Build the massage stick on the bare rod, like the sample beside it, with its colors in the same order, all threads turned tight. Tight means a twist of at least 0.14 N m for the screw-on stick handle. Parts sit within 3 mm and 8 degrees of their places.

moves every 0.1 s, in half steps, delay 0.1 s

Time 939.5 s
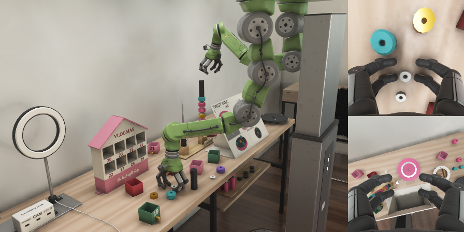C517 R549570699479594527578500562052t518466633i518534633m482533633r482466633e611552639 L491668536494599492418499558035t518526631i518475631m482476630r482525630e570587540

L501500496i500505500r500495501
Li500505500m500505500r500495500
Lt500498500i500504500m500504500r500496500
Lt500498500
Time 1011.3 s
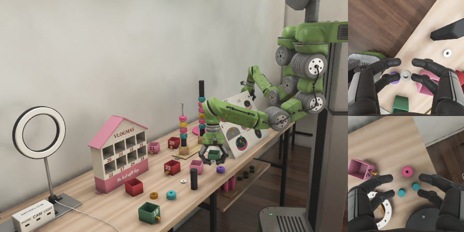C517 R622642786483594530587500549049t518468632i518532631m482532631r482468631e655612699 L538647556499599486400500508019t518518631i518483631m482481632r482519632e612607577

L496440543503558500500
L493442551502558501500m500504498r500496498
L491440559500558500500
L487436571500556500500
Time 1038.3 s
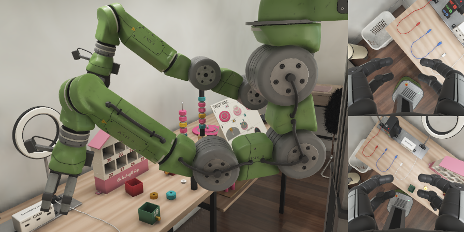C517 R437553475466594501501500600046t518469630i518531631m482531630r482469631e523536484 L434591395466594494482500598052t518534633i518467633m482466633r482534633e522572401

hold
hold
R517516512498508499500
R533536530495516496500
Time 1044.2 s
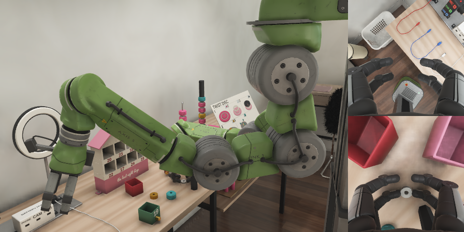C517 R505668555500599511600500501020t518481630i518517630m482519630r482481630e570599507 L434591396466594494482500598052t518534633i518467633m482466633r482534633e521572401

Rt500503498i500494497
R502496501m500493497
R502486501t500501500
R500474500
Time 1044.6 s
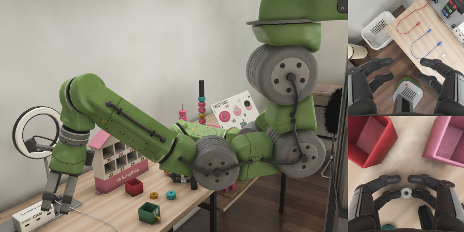C517 R505668555500599511600500501011t518483628i518511627m482518629r482482629e570599507 L434591396466594494482500598052t518534633i518467633m482466633r482534633e521572401

R501464498t500499503i500507504m500499502r500501502
R500444500500496500500
R500420504500492500500t500499502m500498501r500501501
R502406525500484500500i500502501
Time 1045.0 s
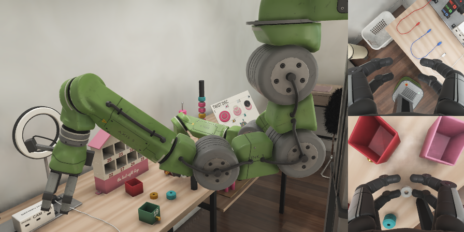C517 R505656555499599511600500504018t518482631i518517630m482519632r482481632e570597506 L434591396466594494482500598052t518534633i518467633m482466633r482534633e521572401

R506404555498476499500m500497499r500502499
R510406579498476499500m500497499
R512408589500482500500r500503499
R514412590500486500500m500496499
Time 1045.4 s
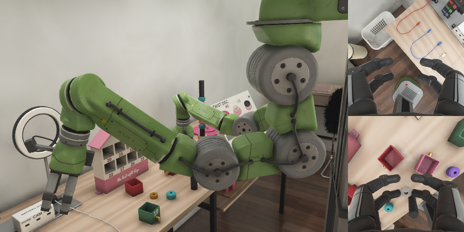C517 R506636570497599510598501519019t518482631i518517631m482519632r482481632e566589515 L434591396466594494482500598052t518534633i518467633m482466633r482534633e521572400

R517410589501486498500m500496498r500503498
R518408587501488498500r500504498
R517406584500488500500
R518404583500488500500r500504498
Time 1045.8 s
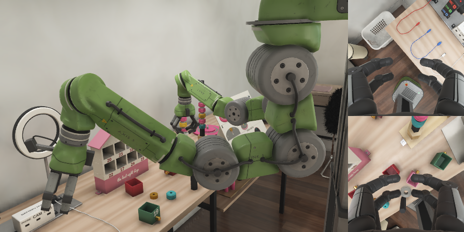C517 R509617589497600509596500529019t518482631i518517631m482518631r482481631e561577528 L434591396466594494482500598052t518534633i518467633m482466633r482534633e521572400

R517402580502488501500m500496498
R516404577503488499500
R513408574503486499500r500505498
R509424568500488500500
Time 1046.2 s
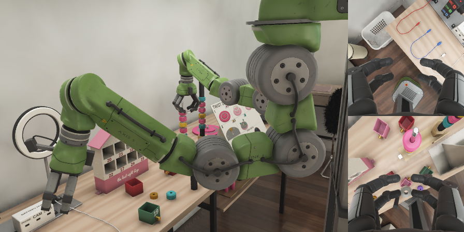C517 R512599604496599509593500536019t518482631i518517631m482518631r482481631e558565538 L434591396466594494482500598052t518534633i518467633m482466633r482534633e521572400

R502446563502490501500m500496498
R497470549502492501500r500505497
R495494531m500495497
R496506514r500505497
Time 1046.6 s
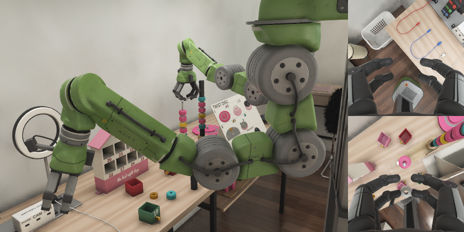C517 R512589616496600509590500543019t518482631i518517631m482518631r482482631e555552548 L434591396466594494482500598052t518534633i518467633m482466633r482534633e522572400

R498504504r500505498
hold
Rr500506498
hold
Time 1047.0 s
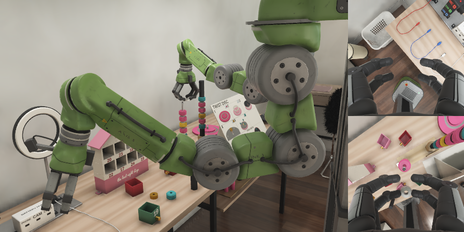C517 R511590618495599509590500543019t518482631i518517631m482518630r482482630e555551550 L434591396466594494482500598052t518534633i518467633m482466633r482534633e522572400

hold
Rm500494498
R500498496
Rr500506498
hold
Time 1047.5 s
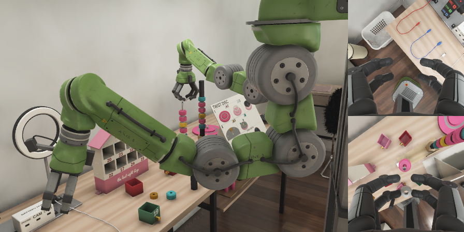C517 R511590617495599509590500543019t518482631i518517631m482518631r482482631e555552550 L434591396466594494482500598052t518534633i518467633m482466633r482534633e522572401

hold
R495496511
R486494527
R479496537r500507498
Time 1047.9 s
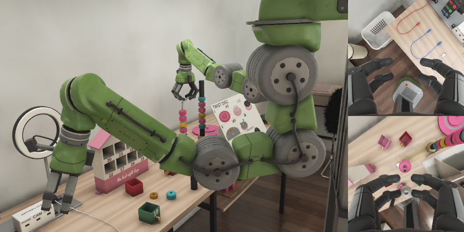C517 R510590619495599509590500543019t518482631i518517631m482518631r482482631e554551551 L434591396466594494482500598052t518534633i518467633m482466633r482534633e522572400

R479502537m500493498
R485506528m500493497
R491506520m500493497
R496508509r500507497
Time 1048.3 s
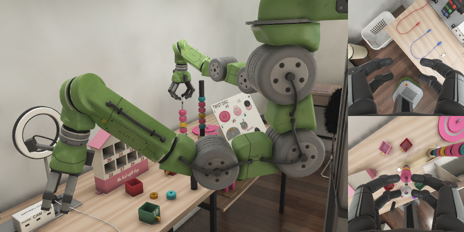C517 R506591626496600509590500543019t518482631i518517631m482518631r482482631e550545557 L434591396466594494482500598052t518534633i518467633m482466633r482534633e522572400

R499508502m500493497
R501510498r500507496
R501510498
R501512498
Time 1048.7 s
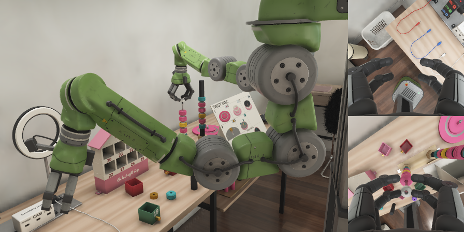C517 R505594628496599509590500543019t518482631i518517631m482518631r482482631e550544558 L434591396466594494482500598052t518534633i518467633m482466633r482534633e522572400

R502510496
R503506497
hold
Rm500492496
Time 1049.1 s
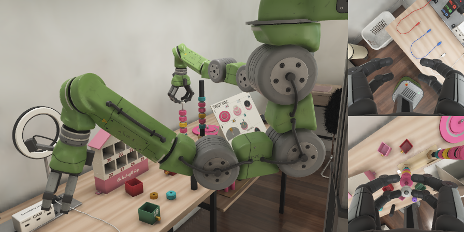C517 R505596628495599509590500543019t518482631i518517631m482518631r482482631e550546558 L434591396466594494482500598052t518534633i518467633m482466633r482534633e522572400

hold
R502498496
hold
hold
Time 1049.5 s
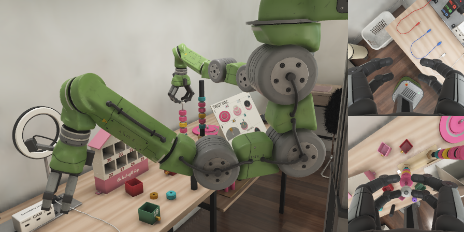C517 R505596628495599509590500543019t518482631i518517631m482518631r482482631e550546558 L434591396466594494482500598052t518534633i518467633m482466633r482534633e522572400

R502506496
R502518496
R502530496
R502534496
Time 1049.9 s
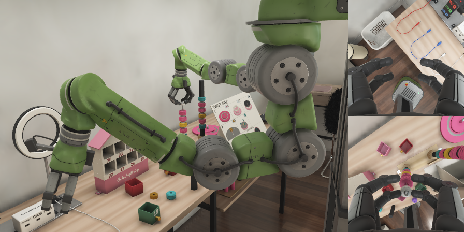C517 R505600628496599509590500543019t518482631i518517631m482518631r482482631e550548557 L434591396466594494482500598052t518534633i518467633m482466633r482534633e522572400

R502530496
R503520497m500492496
hold
R502500496
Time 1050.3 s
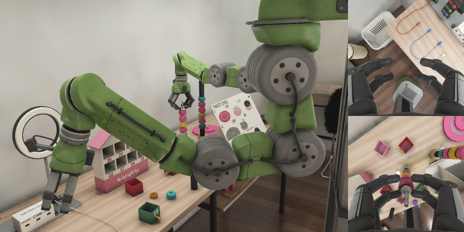C517 R505605628496599509590500543019t518482631i518517631m482518630r482482631e550551557 L434591396466594494482500598052t518534633i518467633m482466633r482534633e522572400

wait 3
Rm500492497
Rt500496500i500505500m500497497r500502497
Rt500490500i500510500m500503498r500495497
Rt500486501i500514501m500511499r500488498
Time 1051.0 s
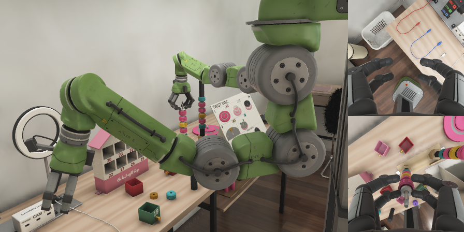C517 R505605628495599509590500543021t518481631i518518631m482518630r482482630e550551557 L434591396466594494482500598052t518534633i518467633m482466633r482534633e522572400

Rm500513500r500487500
Rt500495500m500511501r500490502
Ri500503500m500506502
Rr500498502
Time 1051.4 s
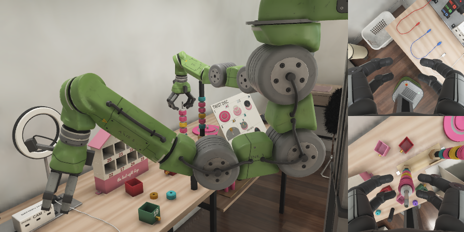C517 R505605628495599509590500543048t518468631i518531632m482531630r482469630e550551557 L434591396466594494482500598052t518534633i518467633m482466633r482534633e522572400

hold
R502488495
R507470490
R514458473502496501500
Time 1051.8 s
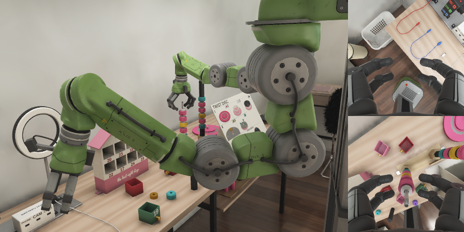C517 R505604628495599509590500543049t518468631i518533632m482532631r482467631e550551557 L434591396466594494482500598052t518534633i518467633m482466633r482534633e522572400

R527462444501488503500
R539480414500480504500
R543508394500476504500
R539534384500474504500
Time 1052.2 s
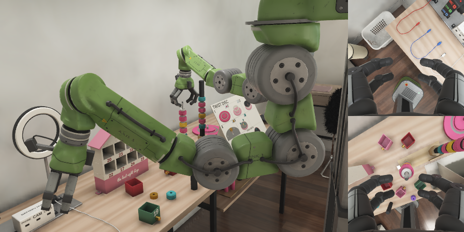C517 R511598615491599510586502552049t518468631i518533631m482532631r482467631e558562544 L434591396466594494482500598052t518534633i518467633m482466633r482534633e522572401

R527554383500472504500
R508564385500472504500
R491568388500472504500
R476570393502472505500
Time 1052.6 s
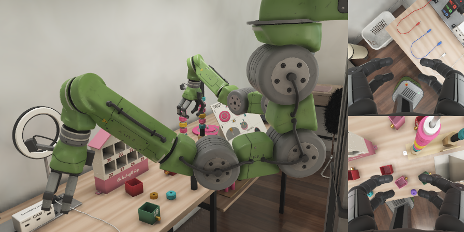C517 R515607593486598510575504566049t518468631i518533631m482532631r482467631e566574529 L434591396466594494482500598052t518534633i518467633m482466633r482534633e521572401

R463568393502474505500
R455564396502476505500
R449560398502476505500
R448556395504474506500
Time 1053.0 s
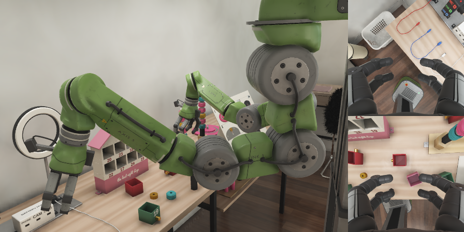C517 R506623568480598509559504581049t518468631i518533631m482532631r482467631e572588510 L434591396466594494482500598052t518534633i518467633m482466633r482534633e521572401

R450550392504474506500
R453546391504474506500
R456542388506474507500
R461542388506474507500
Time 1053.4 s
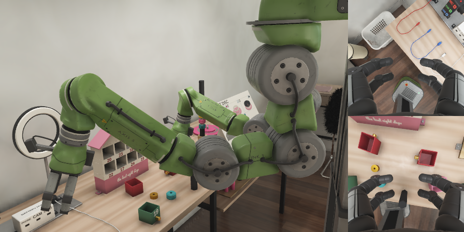C517 R496633548476597509545503589049t518468631i518533631m482532631r482467631e575592503 L434591396466594494482500598052t518534633i518467633m482466633r482534633e521572401

R468550396506476507500
R474554411504480506500
R483556435502486505500
R491552461501490503500
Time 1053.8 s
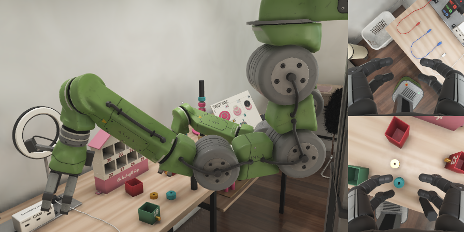C517 R488645524470595508527500596049t518468631i518533631m482532631r482467631e580598496 L434591396466594494482500598052t518534633i518467633m482466633r482534633e521572401

R497540483
R500524496
R503510499
R502502501501500503500
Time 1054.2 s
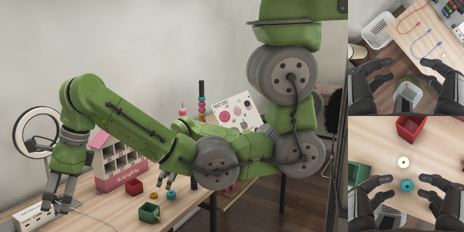C517 R487652520469595508524500597049t518468631i518533631m482532631r482467631e581599495 L434591396466594494482500598052t518534633i518467633m482466633r482534633e521572401

hold
hold
R501516503
R500534504
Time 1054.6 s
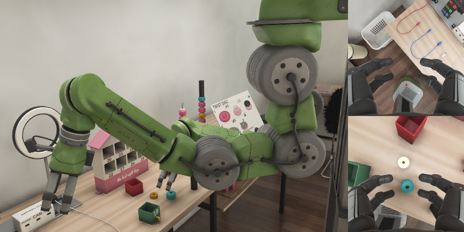C517 R487653520468594508524500597049t518468631i518533631m482532631r482467631e581599495 L434591396466594494482500598052t518534633i518467633m482466633r482534633e521572401

R500548504
R499550502
R502542501
R503524499
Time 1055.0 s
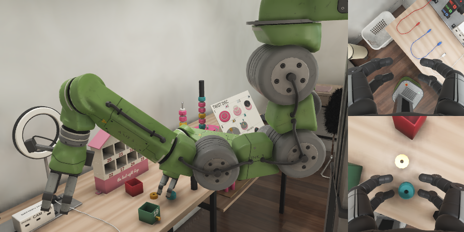C517 R486662521469595508524500597049t518468631i518533631m482532631r482467631e581601496 L434591396466594494482500598052t518534633i518467633m482466633r482534633e521572401

R504512500
hold
hold
hold
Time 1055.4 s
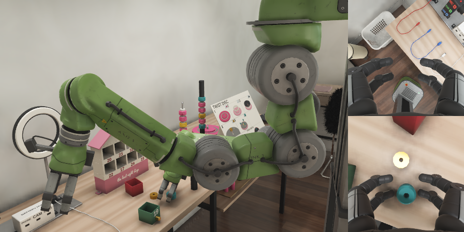C517 R487666521468595508524500597049t518468631i518533631m482532631r482467631e581601496 L434591396466594494482500598052t518534633i518467633m482466633r482534633e521572401

hold
hold
R502498501
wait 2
R502498501t500502499i500497499m500497499r500503499
Rt500505499i500495499m500495499r500505499
hold
Rt500505500i500495500m500495500r500505500
Rt500501500i500499500m500499500r500501500
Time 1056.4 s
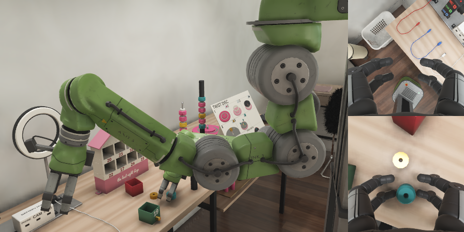C517 R487666521468595508524500597041t518472630i518529631m482528630r482471630e581601496 L434591396466594494482500598052t518534633i518467633m482466633r482534633e521572401

Rt500503500i500496499m500496499r500504499
Rt500499500i500499500m500499500r500501500
Rt500501500i500496499m500496499r500504499
Rt500502499i500494498m500493498r500507498
Rt500504498i500492497m500491497r500509497
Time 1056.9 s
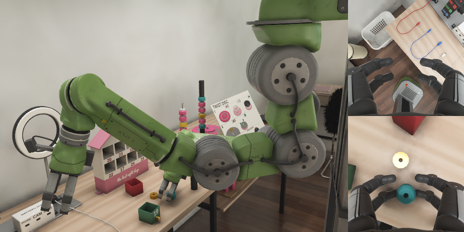C517 R487666521468595508524500597032t518475630i518523630m482525630r482474630e581601496 L434591396466594494482500598052t518534633i518467633m482466633r482534633e521572401

R502498501m500492497r500508497
R502490501t500499501i500504502m500500501r500501500
R502480501r500501501
R503466503
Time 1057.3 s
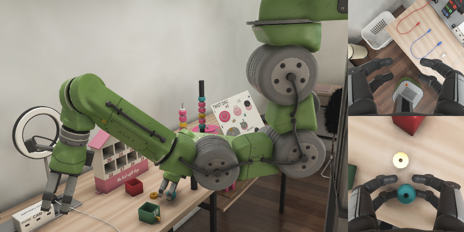C517 R486664521468594508524500597028t518477629i518521629m482526631r482474630e581601496 L434591396466594494482500598052t518534633i518467633m482466633r482534633e521572401

R505454509498502499500
R508438526498506499500m500498499
R513426545499510497500r500503499
R518420567499516497500m500497499
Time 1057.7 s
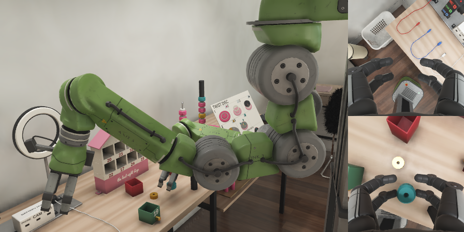C517 R488653525469595508527501596033t518475630i518524630m482526631r482474631e581599496 L434591396466594494482500598052t518534633i518467633m482466633r482534633e521572401

R523422585499520497500m500497499
R526430597499524497500
R527436605501526498500r500503498
R527438606502526496500
